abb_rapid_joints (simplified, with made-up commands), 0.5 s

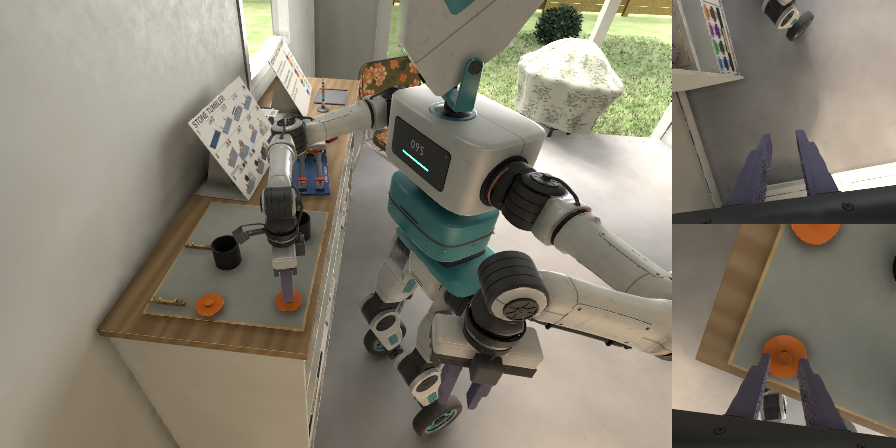R joints 83 6 -84 77 -98 94 87, 478 21 57, 0 0 -100, -29 -96 0, 36. L joints 98 88 -79 115 -81 107 -96, 340 430 178, 0 0 -100, -82 58 0, 32. Torso joints 374. Base. Camera 640 590 750, -34 -69 -64, -90 43 2
T_ROB_R: MoveAbsJ [82.7,6.0,-83.9,76.6,-98.1,93.6,86.7], v10, fine, tool0;
T_ROB_R: g_MoveTo 36.3;
T_ROB_L: MoveAbsJ [97.9,87.8,-78.8,115.5,-81.4,107.1,-96.2], v10, fine, tool0;
T_ROB_L: g_MoveTo 32.0;
Set_torso [373.8];
Set_base [0.0,0.0,0.0];

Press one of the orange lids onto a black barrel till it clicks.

T_ROB_R: MoveAbsJ [81.4,6.1,-84.7,76.3,-99.2,92.2,86.5], v20, fine, tool0;
